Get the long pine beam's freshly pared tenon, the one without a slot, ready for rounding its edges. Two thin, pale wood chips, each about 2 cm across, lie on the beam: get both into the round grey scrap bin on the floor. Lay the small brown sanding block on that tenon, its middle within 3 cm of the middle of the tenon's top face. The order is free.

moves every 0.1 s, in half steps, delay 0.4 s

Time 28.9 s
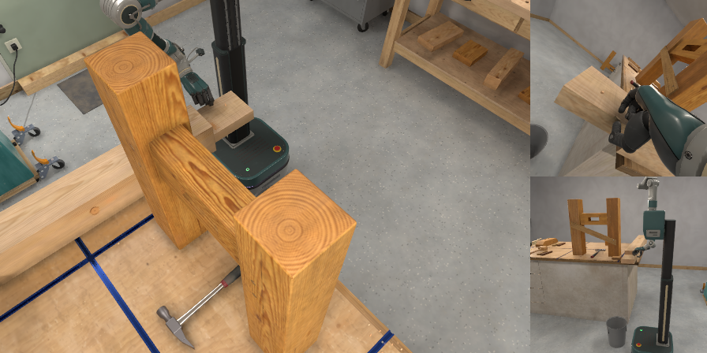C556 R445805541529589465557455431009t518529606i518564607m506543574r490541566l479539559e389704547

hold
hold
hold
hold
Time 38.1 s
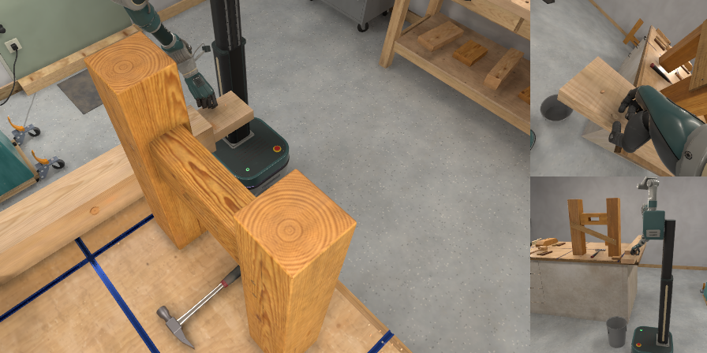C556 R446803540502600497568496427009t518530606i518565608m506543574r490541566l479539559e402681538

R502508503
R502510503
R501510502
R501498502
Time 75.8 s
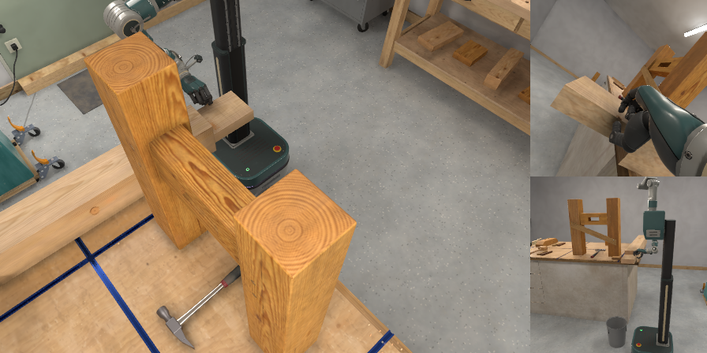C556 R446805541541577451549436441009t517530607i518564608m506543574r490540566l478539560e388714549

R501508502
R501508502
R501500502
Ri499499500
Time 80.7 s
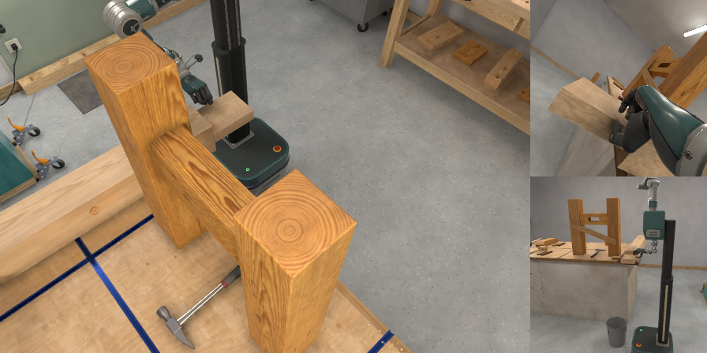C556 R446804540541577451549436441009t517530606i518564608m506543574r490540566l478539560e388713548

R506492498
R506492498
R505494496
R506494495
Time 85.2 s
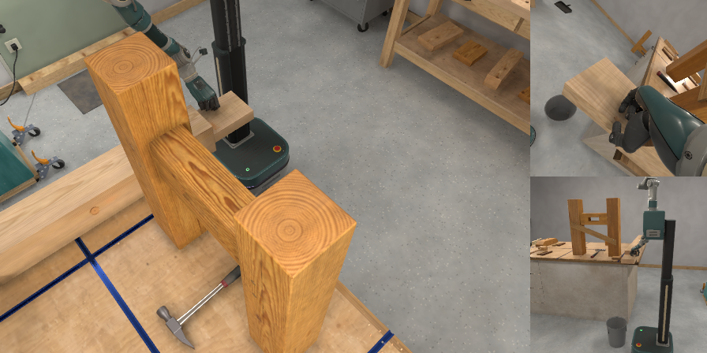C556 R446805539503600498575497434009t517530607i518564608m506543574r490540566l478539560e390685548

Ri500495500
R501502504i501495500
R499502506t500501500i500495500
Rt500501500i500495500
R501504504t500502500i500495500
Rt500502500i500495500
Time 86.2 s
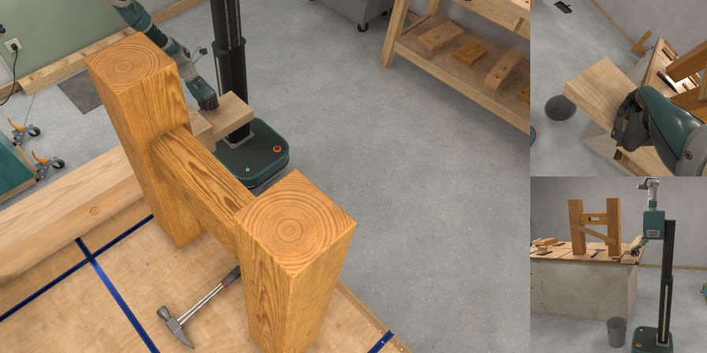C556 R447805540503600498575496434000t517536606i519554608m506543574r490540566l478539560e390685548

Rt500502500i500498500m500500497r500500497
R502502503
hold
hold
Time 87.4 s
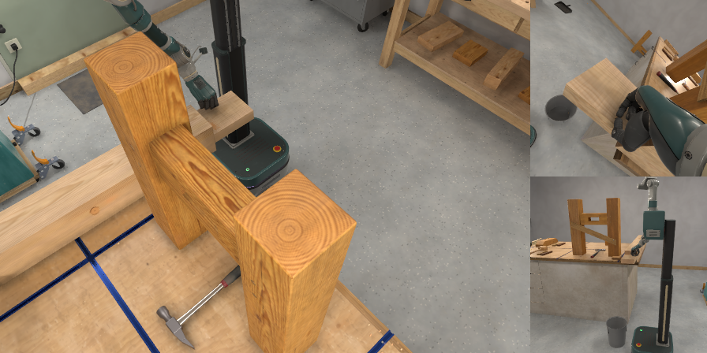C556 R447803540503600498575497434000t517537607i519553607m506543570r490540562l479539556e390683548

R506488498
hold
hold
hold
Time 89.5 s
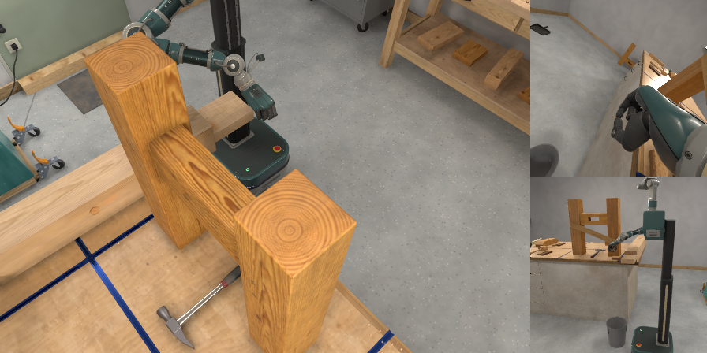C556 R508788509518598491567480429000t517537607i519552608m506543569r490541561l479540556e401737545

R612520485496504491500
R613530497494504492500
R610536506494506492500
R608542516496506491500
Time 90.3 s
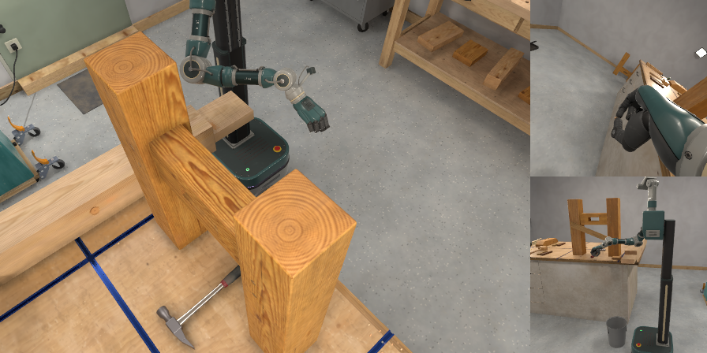C556 R554795501528595485560470426000t517537607i519552608m506543569r490541561l479540556e444765546

R604550524494504489500
R604550524496504491500
R601548524496506491500
R595546523496506491500
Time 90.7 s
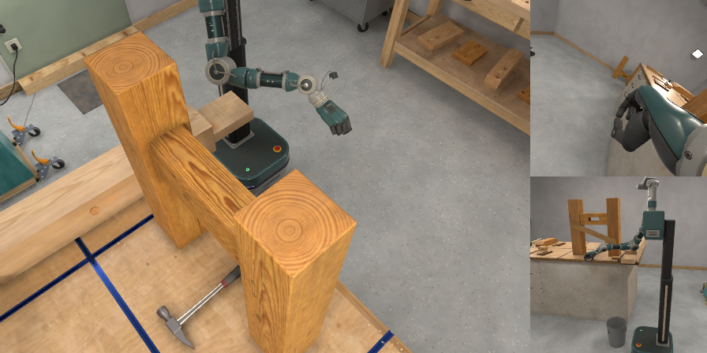C556 R576805505533593482557465425000t517537607i519552608m506543569r490541561l479540556e465770554

R583544523495504494500e603464532
R562534518496502495500e582458515
R540522510496502495500e561460504
R519512505
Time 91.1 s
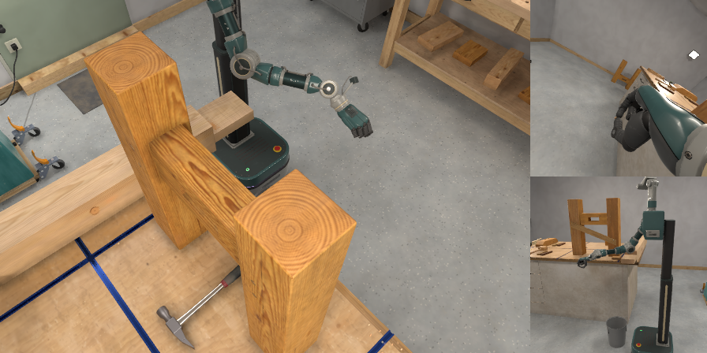C556 R597814510538590479552460424000t517537607i519552608m506543569r490541561l479540556e487769564

hold
hold
hold
hold
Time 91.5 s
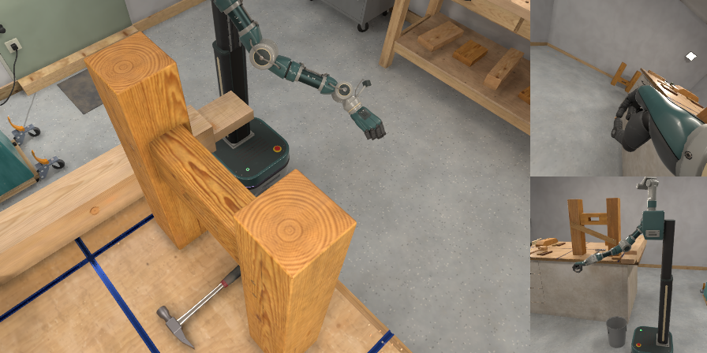C556 R608819512540589476550457425000t517537607i519552608m506543569r490541561l479540556e500762566

hold
R495498504
hold
hold
hold
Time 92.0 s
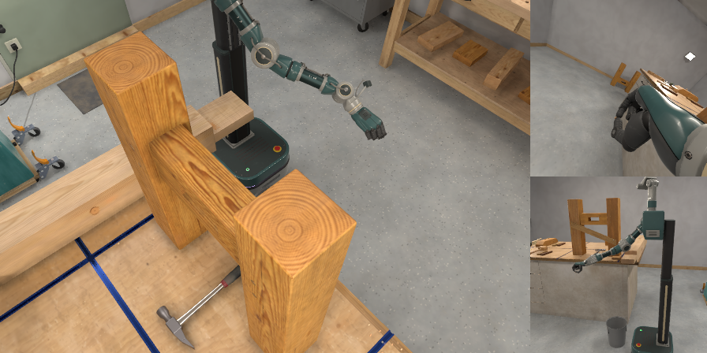C556 R607819512540588476550457425000t517537607i519552608m506543569r490541561l479540556e500762566

hold
R500500503
R498506504e504506499
R498514504e503516498
R498524504e503524498
R500528503e504528499
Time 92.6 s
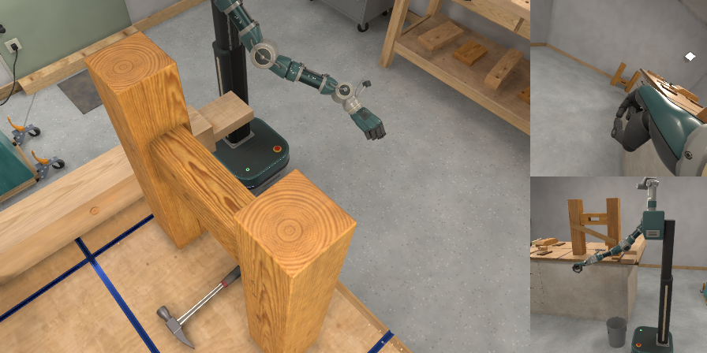C556 R607819512540589476550457425000t517537607i519552608m506543569r490541561l479540556e499762566

R500536503e506534501
R500542503e506538501
R500548503e508540501
R500552503e511538504
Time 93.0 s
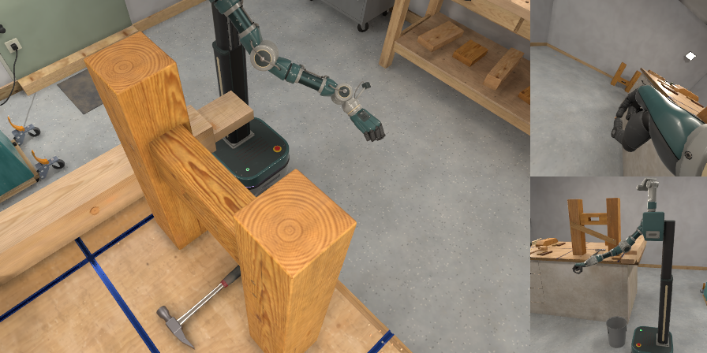C556 R607823512540589477550457425000t517537607i519552608m506543569r490541561l479540556e499767566

R500548503e510538503
R500544503e506538501
R498540501e504542499
R497542502e503542500
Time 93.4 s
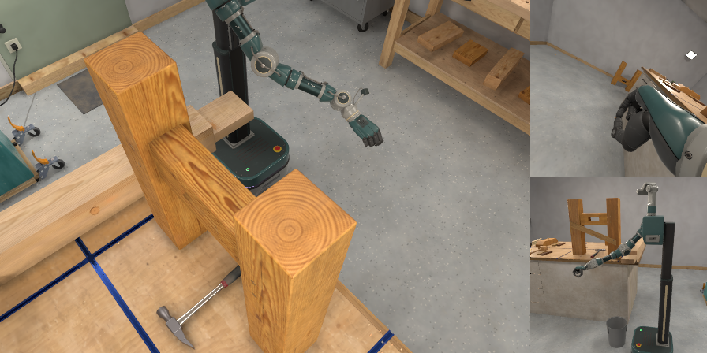C556 R607832512540589477550457425000t517537607i519552608m506543569r490541561l479540556e500775567

R500540503e504540499
R500542503e504540499
R498544501e506542501
R500542503e503542500
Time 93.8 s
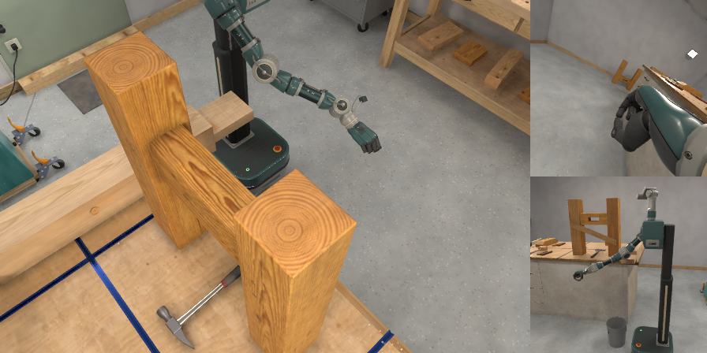C556 R607842512540589476550457425000t517537607i519552608m506543569r490541561l479540556e500784567

R498544504e504542499
R500542503e504542499
R498542501e503544500
R500542503e503544500
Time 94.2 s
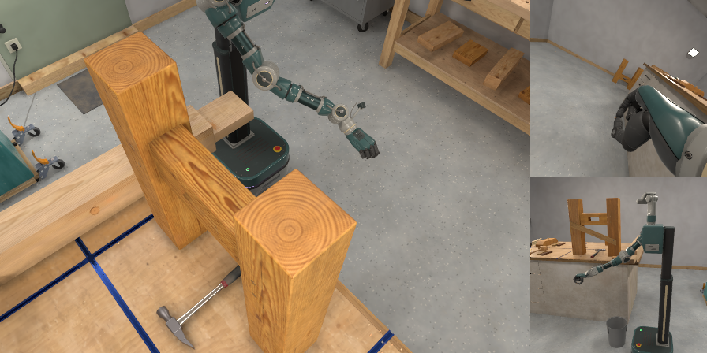C556 R607851512540589477550457424000t517537607i519552608m506543569r490541561l479540556e500793567

R498544504e503542500
R498542501e504540499
R498540501e504540499
R500540503e504540499
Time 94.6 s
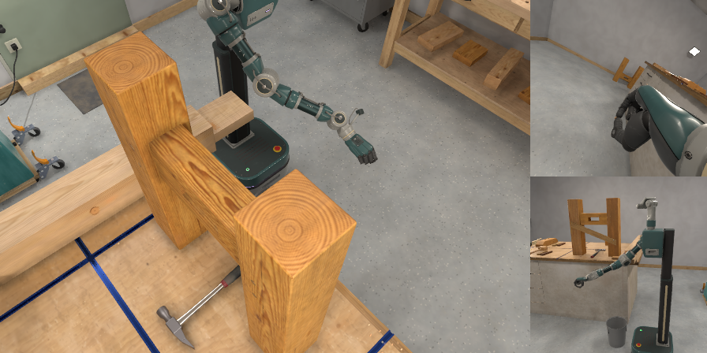C556 R607859512540588477550457425000t517537607i519552608m506543569r490541561l479540556e500802567

R500542503e503542500
R500544503e506542501
R500544503e504542502
R500542503e503542500
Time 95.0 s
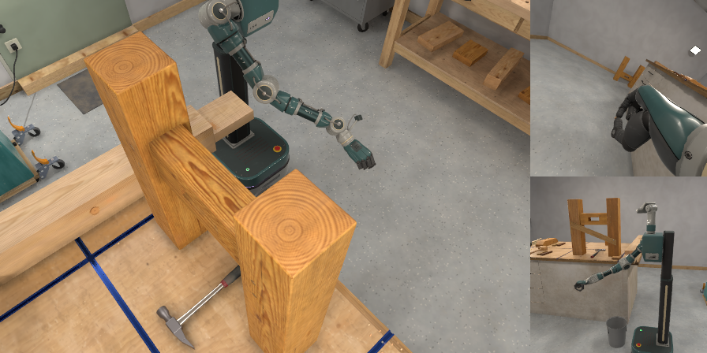C556 R607868512540589476550457425000t517537607i519552608m506543569r490541561l479540556e500811567

R498544501e503542500
R498542501e502542499
R498544501e503542500
R500542503e502544499
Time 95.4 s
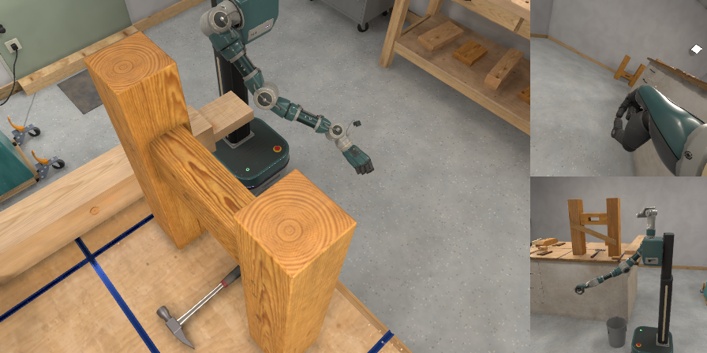C556 R607878512540589477550457425000t517537607i519552608m506543569r490541561l479540556e500820567

R500544503e503544500
R500542503e503544500
R498542501e503542500
R500542503e503542500
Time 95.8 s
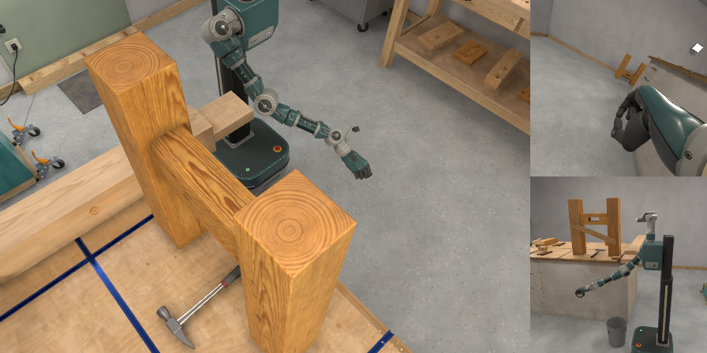C556 R607887512540589476550457425000t517537607i519552608m506543569r490541561l479540556e500829567

R498544501e503542500
R500544503e503542500
R500544503e503542500
R500544503e503542500
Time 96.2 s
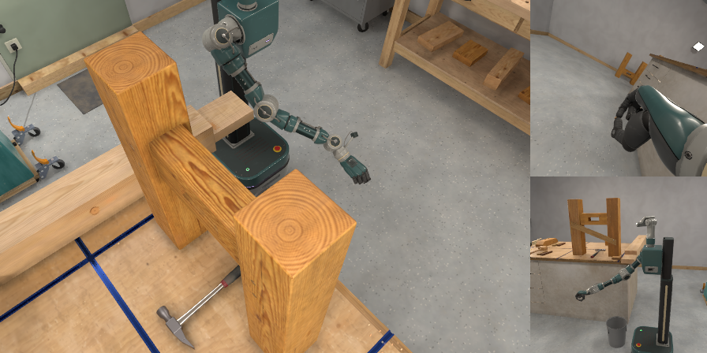C556 R607896512540589477550457425000t517537607i519552608m506543569r490541561l479540556e500838567

R498542501e503544500
R498542501e503544500
R498542501e502544499
R498540501e499544498
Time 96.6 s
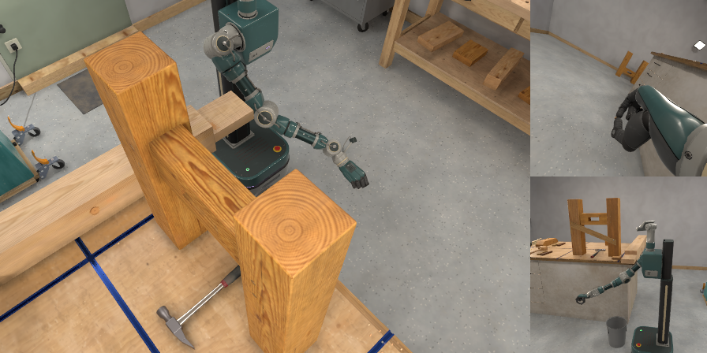C556 R607905512540589476550457425000t517537607i519552608m506543569r490541561l479540556e500847567

R500532503e496546495
R500524503e498538497
R500518503e500524500
R498510501e503510500
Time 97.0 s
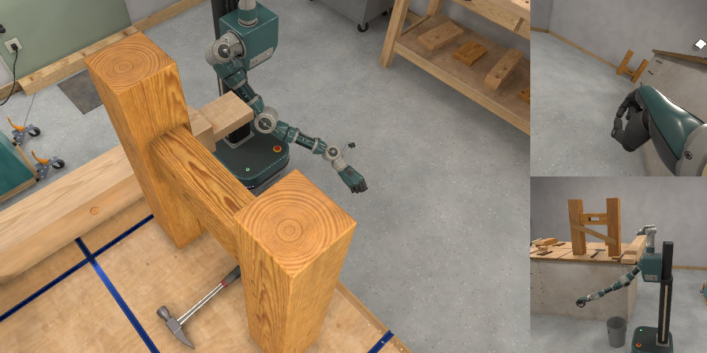C556 R607914512540589477550457424000t517537607i519552608m506543569r490541561l479540556e500856566

R498506501
hold
hold
R500498503
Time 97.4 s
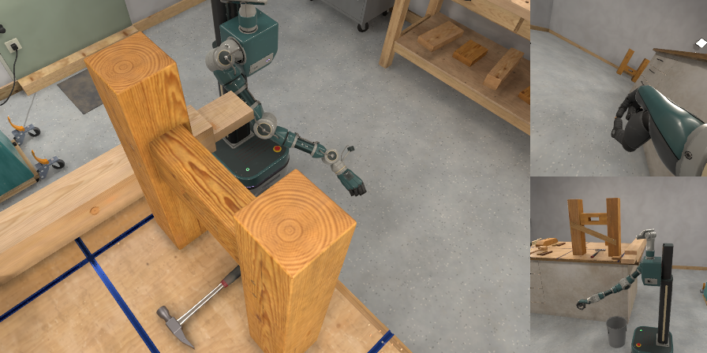C556 R607918512540588476550457425000t517537607i519552608m506543569r490541561l479540556e499862566

hold
hold
R476510508500502500500e476514491
R452522516500504500500e446532488
R419538526500506500500e416550496
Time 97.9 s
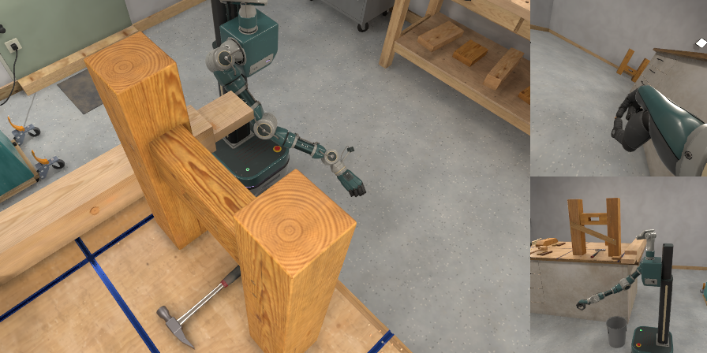C556 R607919512540588477550457425000t517537607i519552608m506543569r490541561l479540556e499862566

R406544532500508500500e404556510
R395552534498508501500e401554518
R395552534497508500500e404546523
R395550534499508498500e407536526
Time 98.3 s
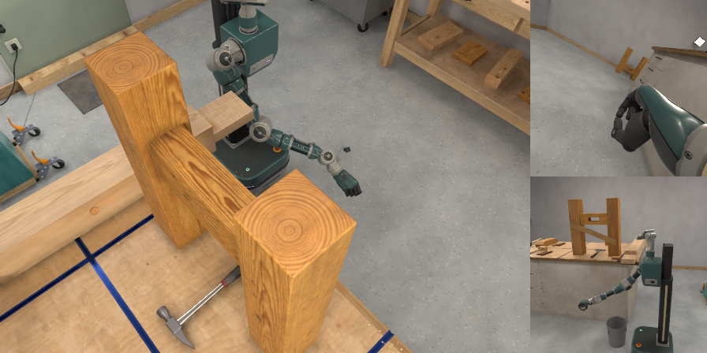C556 R599923515540588476548457423000t517537607i519552608m506543569r490541561l479540556e489868565

R394550533500508500500e411530528
R395550534500508500500e413528538
R395552534498510501500
R395552534497510500500
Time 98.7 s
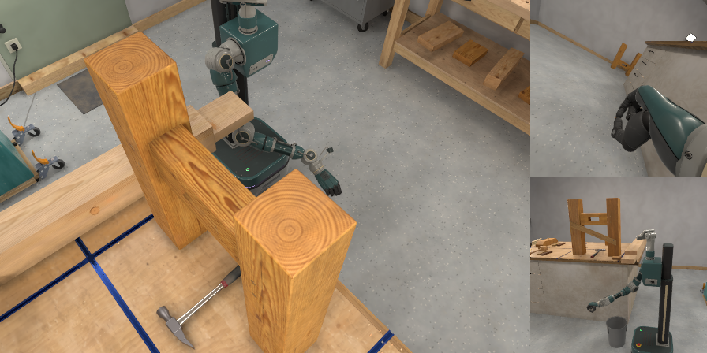C556 R577933521538588473543457421000t517537607i519552608m506543569r490541561l479540556e469878569

R395550534497508500500
R395550534500508500500
R394550533500508500500
R394550533499508498500e433498524
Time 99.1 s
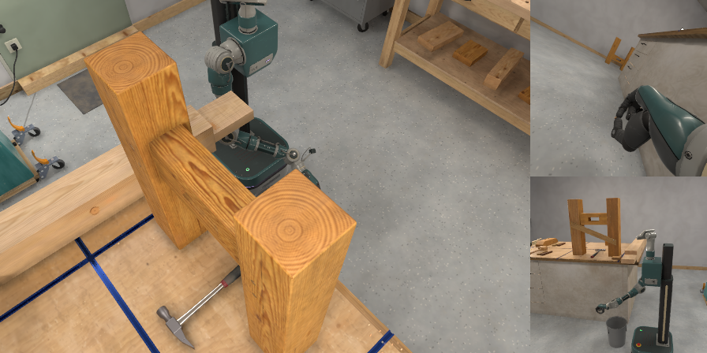C556 R556943527536588470538456419000t517537607i519552608m506543569r490541561l479540556e452882576

R394552536497508500500e437494523
R395550534498510501500e444492522
R400548534500510500500
R412542529500508500500
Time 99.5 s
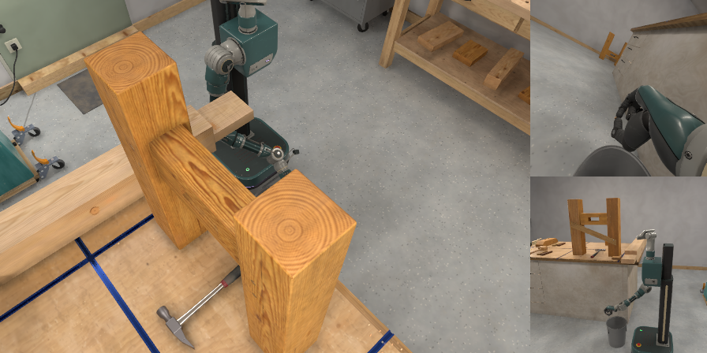C556 R535953534535588468534456417000t517537607i519552608m506543569r490541561l479540556e437883583

R430534523
R454522515498502501500
R474512509500502500500
R491504504500502500500
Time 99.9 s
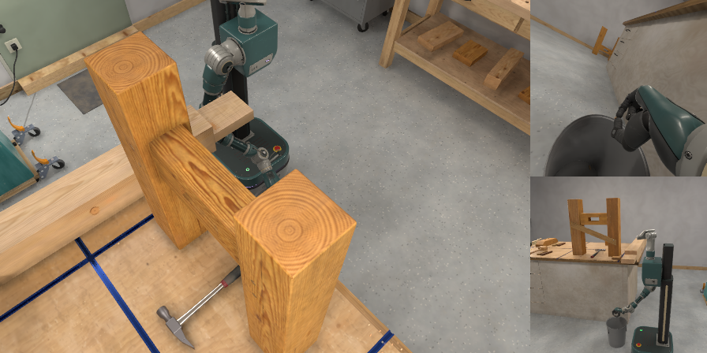C556 R515963540534588465528455415000t517537607i519552608m506543569r490541561l479540556e427881587

hold
hold
hold
hold
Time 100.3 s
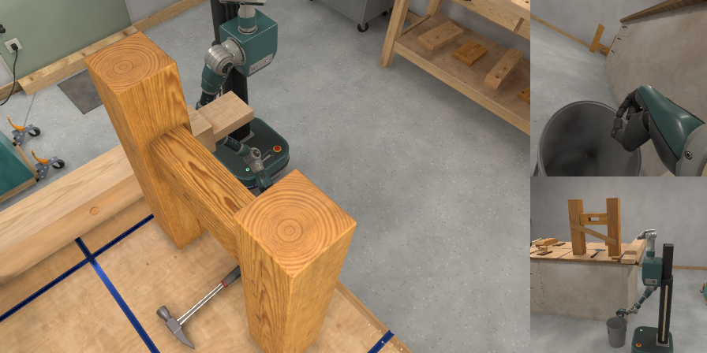C556 R508966542533588465527455415000t517537607i519552608m506543569r490541561l479540556e424881588

hold
R502500499
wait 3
R506524498
R509550496
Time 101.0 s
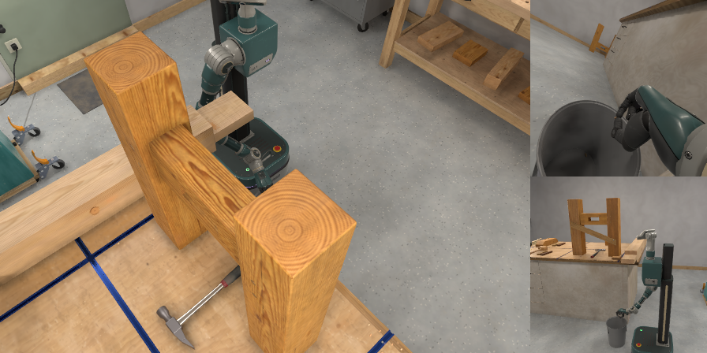C556 R508966541533588464527455415000t517537607i519552608m506543569r490541561l479540556e424881588

R514574492
R513580490
R511570492
R508548494
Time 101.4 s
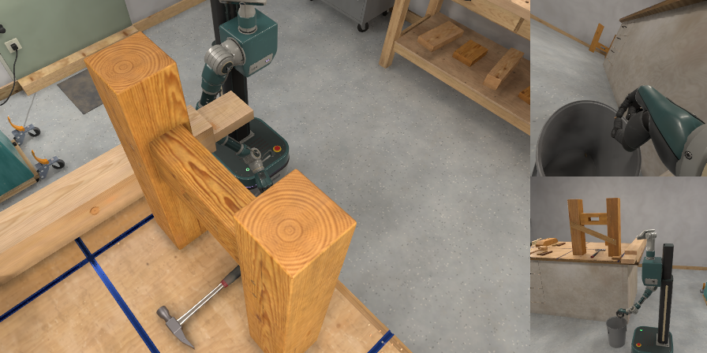C556 R509969541533588464527455415000t517537607i519552608m506543569r490541561l479540556e429882588

R503524498
hold
hold
hold
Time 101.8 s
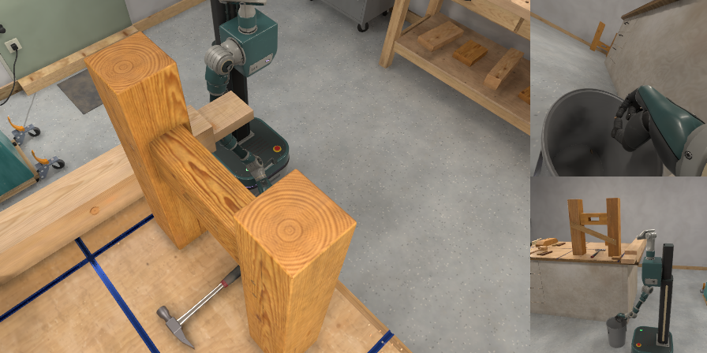C556 R512984539533587464527455415000t517537607i519552608m506543569r490541561l479540556e446885587

hold
hold
Rt501502500i500501502
R500500500t501494509i498512512m500497509r500500502l501499501
Rt501477517i498531518m499507534r499499527l503496514
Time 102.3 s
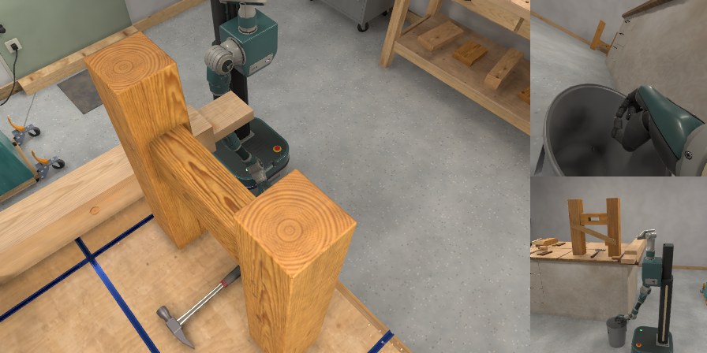C556 R512986539533588465527455415000t517537607i519552608m506543569r490541561l479540556e448885587

Rt500459515i501543513m498542552r497523554l500504538
Rt498461507i501536504m498557544r496557555l495536550
Rt499476500i502522498m499547519r498565530l491565531
Rt498490498i503509498l493553509
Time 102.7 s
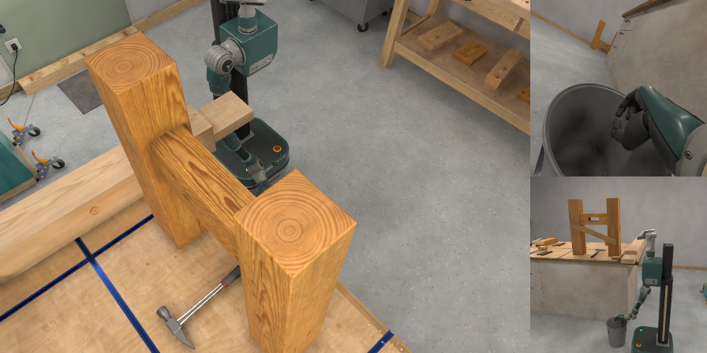C556 R512986539533588465527455415010t518529617i517566621m506541583r490538569l480538560e448885587

Rt498495499i503504499m500513499l498527495
Rr500505499l500509496
Rm500506500l500506496
hold
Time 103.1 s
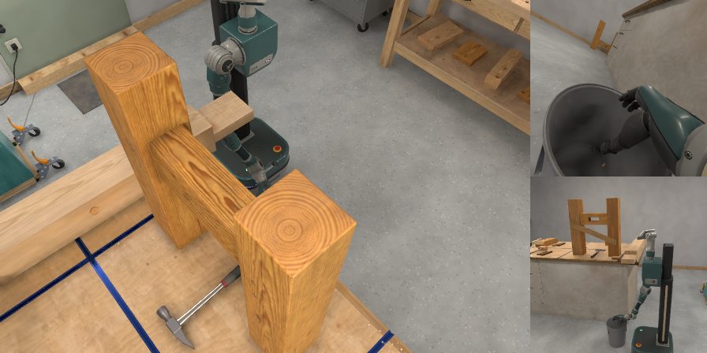C556 R512986539533588465527455415095t517491624i520604625m504597626r487601623l472594607e448885587

hold
hold
R501476502498502501500t500508501i500496501m500496500r500496500l500497502
R502450503496504501500m500495500
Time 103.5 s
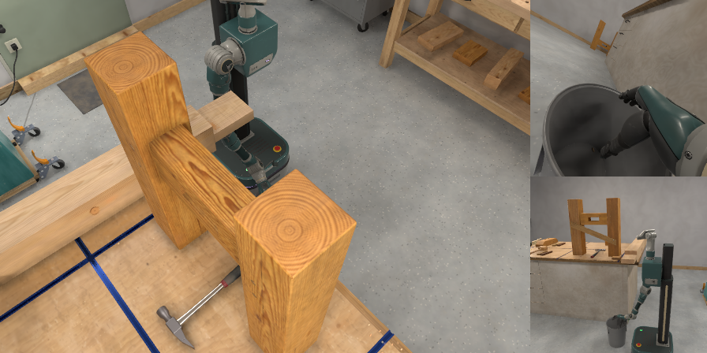C556 R512986539533588465527455415096t515488623i521606624m504606625r487606622l472601604e448885587

R502418506494508502500i500495501r500496500
R503402508492510503500i500495500m500495500r500496500
R509400516492510503500t500503501i500498501m500499500r500496500
R513414523494508502500t500508501i500497500m500499500
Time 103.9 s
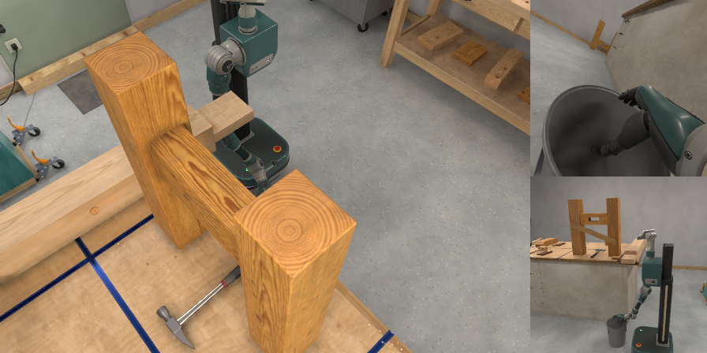C556 R512981539532587463526455415093t515494624i521602625m504603625r487603622l473599605e442885588

R515436526496506501500t500499500i500499500m500498500
R513458520496504501500t500497500e488498511
R508480514
R505492506t500499500
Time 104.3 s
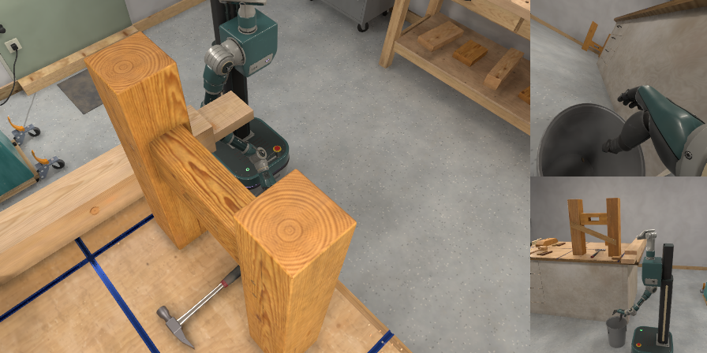C556 R513962542527586458522452415085t515499625i521598626m504600625r487598622l473598606e429883593

hold
hold
R500498500
R500494500
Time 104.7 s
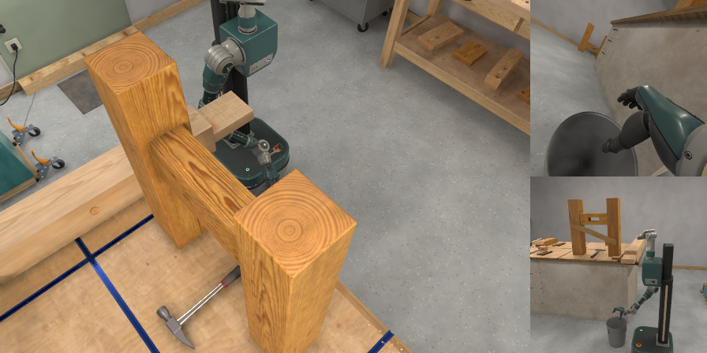C556 R515957545526586456520450416087t515496625i521597626m504597625r487598622l473598606e428883595

R500488500e500486500
R500480500e502478499
R501472502e503468498
R501466502e502466499
R500460500e500458500
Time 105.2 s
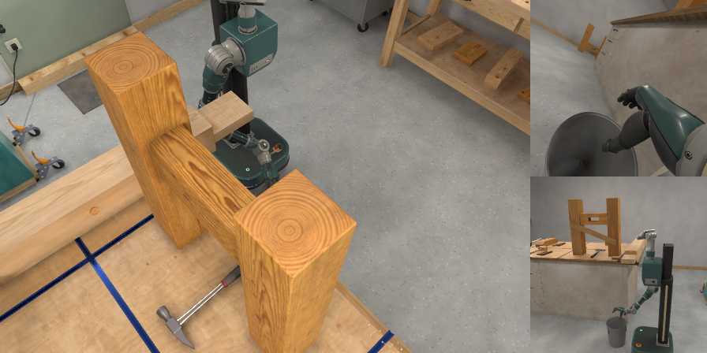C556 R515956545526586456520450416086t515496625i521597626m504597625r487598622l473598606e427882595

R500454500e498456501
R500448500e496454501
R501444502e493454500
R501450502e497454500
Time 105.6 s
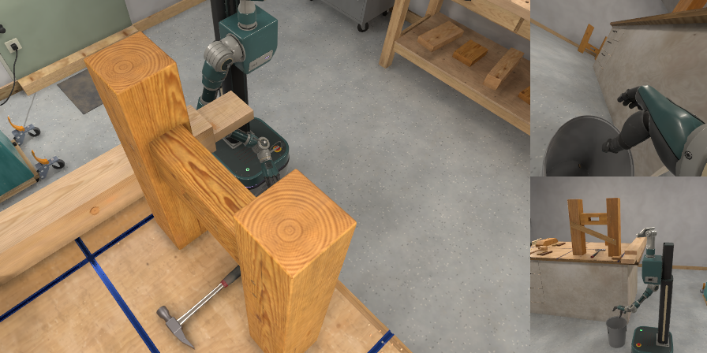C556 R515950544526586456520450416086t515496625i521597626m504597625r487598622l473598606e428875595

R501452502e499454498
R500456500e500454500
R500456500e500454500
R500454503e498454501
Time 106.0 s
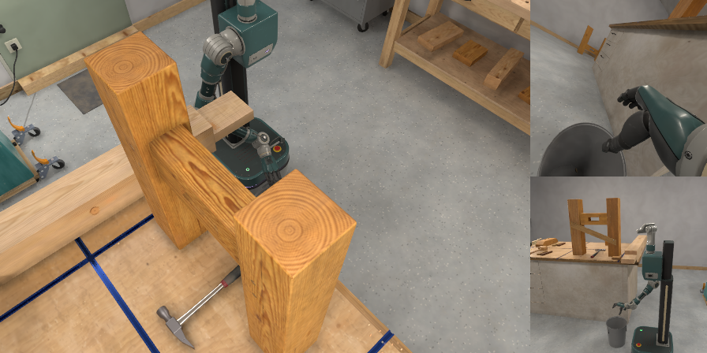C556 R515939544526586456520450416086t515496625i521597626m504597625r487598622l473598606e427866595

R501454502e499454498
R501454502e499454498
R500456500e502454499
R501454502e500454500
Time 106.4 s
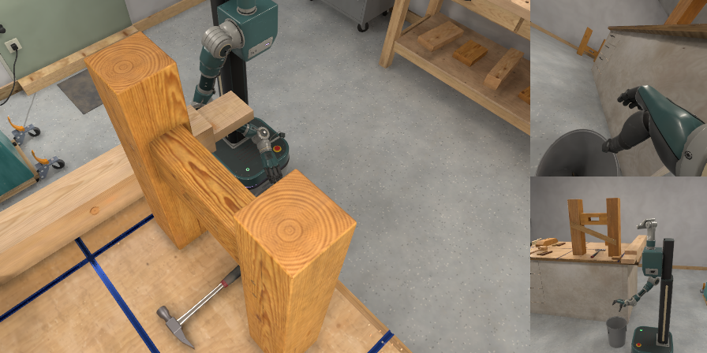C556 R515931544526586456520450416086t515496625i521597626m504597625r487598622l473598606e427857595

R500454500e500454500
R501452502e498454501
R498454501e500454500
R500452503e499454498
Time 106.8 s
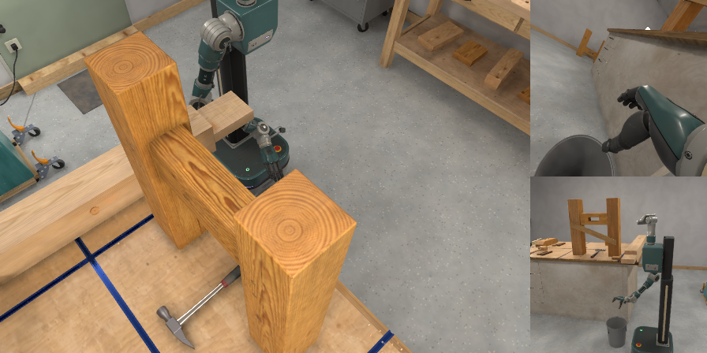C556 R515921544526586456520450416086t515496625i521597626m504597625r487598622l473598606e427847595

R500454500e499454498
R501454502e500456500
R501458502e500456500
R501458502e500456500
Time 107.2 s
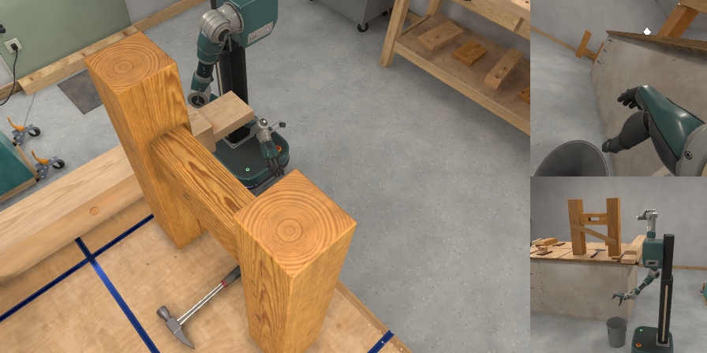C556 R515912545526586456520450416086t515496625i521597626m504597625r487598622l473598606e427838595

R500458500e502456499
R500454500e500454500
R501450502e497454500
R501452502e497454500
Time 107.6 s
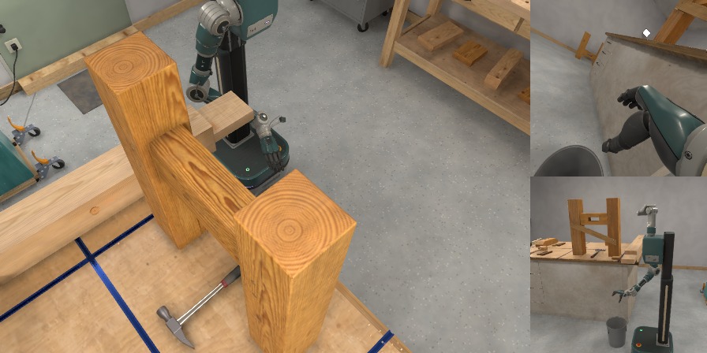C556 R515903545526586456520450416086t515496625i521597626m504597625r487598622l473598606e427829595

R500456503e500456500
R500456503e500454500
R501454502e500454500
R501454502e499454498
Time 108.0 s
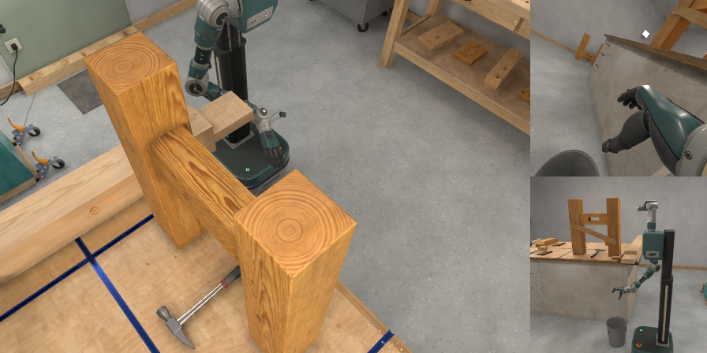C556 R515894544527586456520450416086t515496625i521597626m504597625r487598622l473598606e427820595

R500454500e499456498
R500456500e499456498
R500456500e500456500
R501456502e500456500
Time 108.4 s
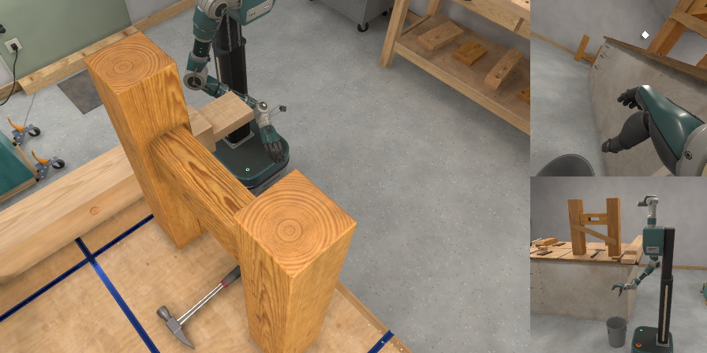C556 R515885545526586456520450416086t515496625i521597626m504597625r487598622l473598606e427811595

R501458502e502456499
R500456503e500456500
R501456502e500456500
R501456502e500456500
